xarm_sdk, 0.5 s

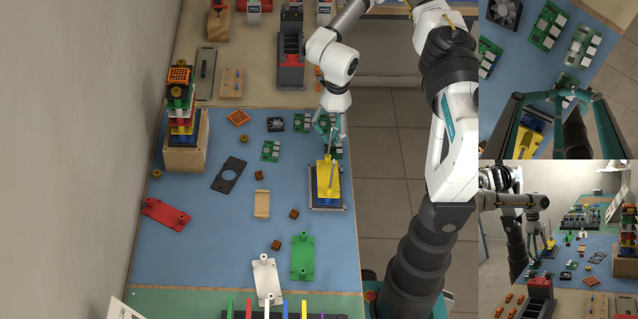R 253 -285 34, 0 1 -100, -100 3 0, 0, tips 0 -5 200, 5 4 200, -6 4 200. Base. Camera 435 868 1283, 5 -65 -76, -100 -4 -2
arm.set_servo_cartesian([252.7, -285.5, 34.1, 179.9, 0.4, -92.0])
arm.set_gripper_position(0)
arm.move_thumb(0.0, -4.6, 200.1)
arm.move_index(5.4, 3.6, 200.1)
arm.move_middle(-6.4, 3.8, 200.1)
base.move(0.0, 0.0, 0.0)

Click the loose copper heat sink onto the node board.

arm.set_servo_cartesian([252.1, -284.8, 13.3, 179.9, 0.4, -92.0])
arm.set_gripper_position(108)
arm.move_thumb(0.0, 14.6, 192.0)
arm.move_index(-18.0, -10.9, 188.9)
arm.move_middle(13.9, -8.3, 189.8)
base.move(-0.1, 0.1, 0.0)
